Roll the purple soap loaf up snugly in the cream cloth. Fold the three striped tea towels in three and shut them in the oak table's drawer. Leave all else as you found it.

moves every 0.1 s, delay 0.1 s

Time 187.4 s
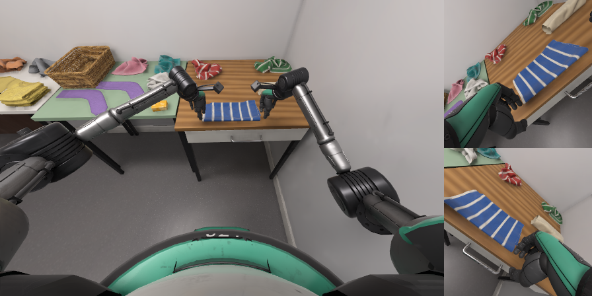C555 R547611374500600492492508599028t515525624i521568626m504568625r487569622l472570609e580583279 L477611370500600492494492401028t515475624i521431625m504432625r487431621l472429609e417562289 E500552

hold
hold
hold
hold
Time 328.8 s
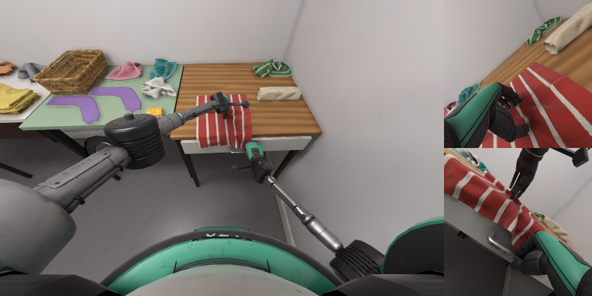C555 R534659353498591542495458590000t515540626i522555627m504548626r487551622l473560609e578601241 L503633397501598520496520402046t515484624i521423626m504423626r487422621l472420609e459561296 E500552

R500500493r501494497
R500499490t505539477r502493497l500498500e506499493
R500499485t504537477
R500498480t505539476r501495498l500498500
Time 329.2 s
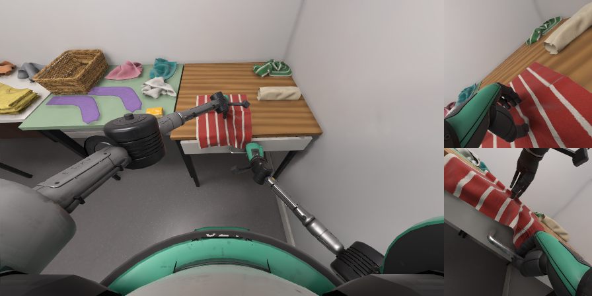C555 R534660351498591542495458590000t517544624i521553626m508547623r487550622l473560609e579601239 L503633397501598520496520402045t515483624i521423626m504423626r487422621l472420609e458561295 E500552

R500499477
R500499474
R500499470
R500499467
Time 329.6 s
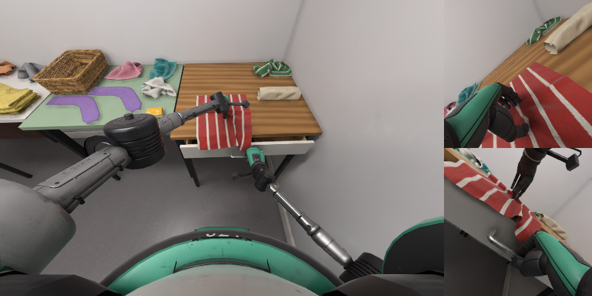C555 R534659344498591542495458590000t517544624i521553626m507547623r487550622l472560609e581600233 L503633397501598520496520402045t515483624i521423626m504423626r487422621l472420609e458561295 E500552

R500499466e507495473
R500499466
R500499466
R500499467
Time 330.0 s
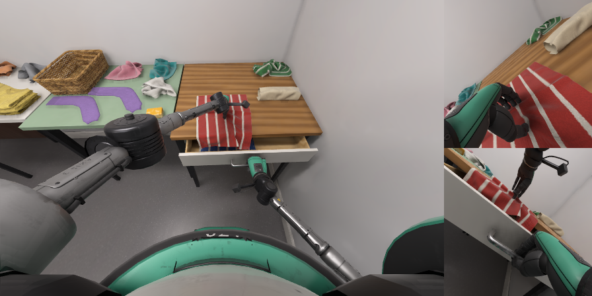C555 R535660332498591542495458590000t517544624i521553626m507547623r487550622l472560609e584599223 L503633397501598520496520402045t515483624i521423626m504423626r487422621l472420609e459561295 E500552

R500499467 Lt501500500
R500499466
R500499466e505491474 Lt500501500
R500499466
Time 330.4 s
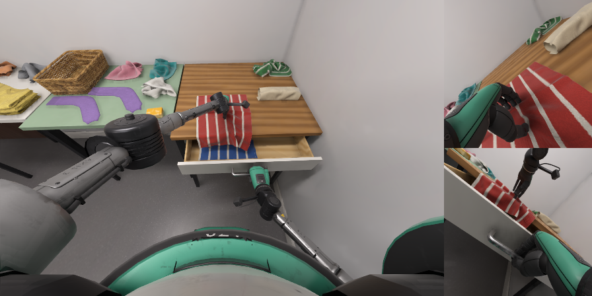C555 R536660320498591542495458590000t517544624i521553626m507547623r487550622l472560609e585596213 L503633397501598520496520402045t515483624i521423626m504423626r487422621l472420609e459561295 E500552

R500499467
R499499470
R499499475
R499499483
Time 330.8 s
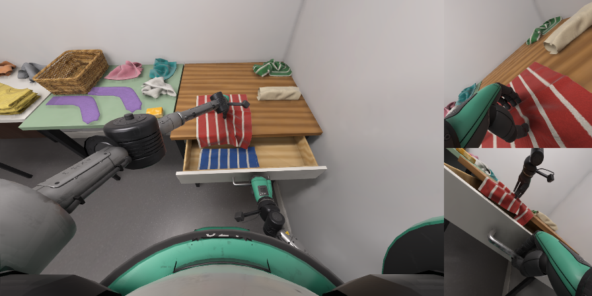C555 R536659309498591542495458590000t517544624i521553626m507547623r487550622l472560609e587593204 L503633397501598520496520402045t515483624i521423626m504423626r487422621l472420609e458561295 E500552

hold
hold
hold
hold
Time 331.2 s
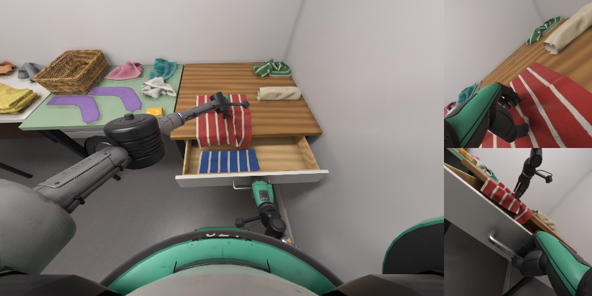C555 R536660306498591542495458590000t517544624i521553626m507547623r487550622l472560609e587591202 L503633397501598520496520402045t515483624i521423626m504423626r487422621l472420609e458561295 E500552

Lt501502501
Rt502527486i498482492m498494497r501496498
Rt500507498i500495499m499499500r500499500l500499500
Rt500499500i499501500m500501500r500501500l500501500
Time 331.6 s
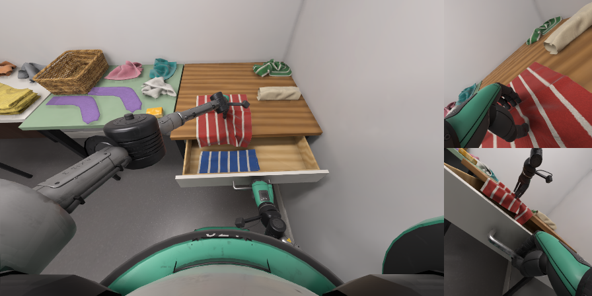C555 R536660306498591542495458590000t517544624i522553626m507547623r488550622l472560609e587591202 L503633397501598520496520402045t515483625i521423626m504423626r487422621l472420609e458561295 E500552

Rt500498500i498501500m501502500r500502500l500502500
R498499496i499502500m501502500r500502499l500503500 Lt500502500
Rt499498499i499500499m501503500r500502499l500503500
Rt498493500i499503498m501509501r500504499l500506500
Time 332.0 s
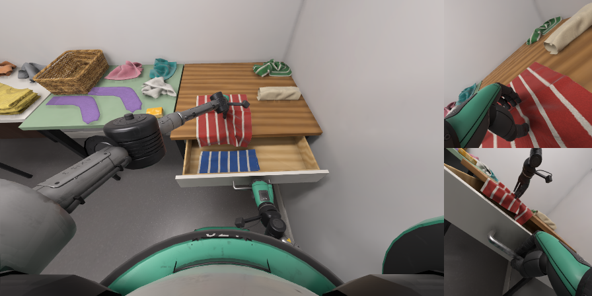C555 R536659305498591542495458590000t518542624i522559628m507549623r487553622l473562609e587591202 L503633397501598520496520402045t515483625i521423626m504423626r487422621l472420609e458561295 E500552

Rt498487501i499505496m499518502r500510500l500509500
Rt498486501i499514494m498520501r500518500l500510500
Ri500510498m498512500r500515499l500506500 Lt500503500
Ri500505501m498505500r500508499l500501500
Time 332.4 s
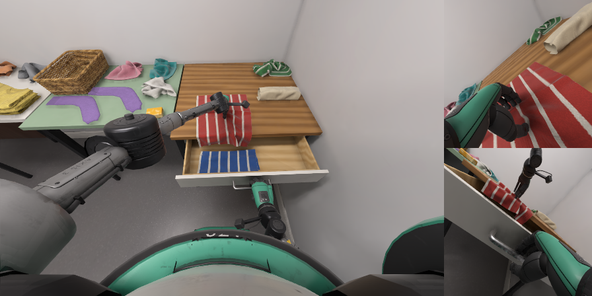C555 R536659305498591542495458591018t516531624i521564624m507564625r487563622l472571610e587591201 L503633397501598520496520402045t515483625i521423626m504423626r487422621l472420609e459561296 E500552

Rt500498500m498504501r501500500l500498500
Rr500497501l500497500
Rm498504501 Lt500504500
Rm498504501
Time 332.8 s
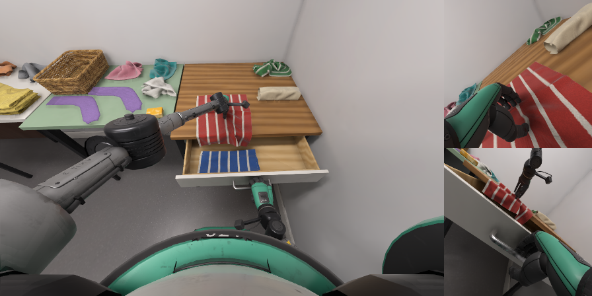C555 R536659304498590543495457590027t515526625i521569625m505567625r488570621l472572610e587591201 L503633397501598520496520402045t515483624i521423626m504423626r487422621l472420609e459561296 E500552

Rm498504501 Lt499504500
Rm498504501
Rm499504501
R501499503
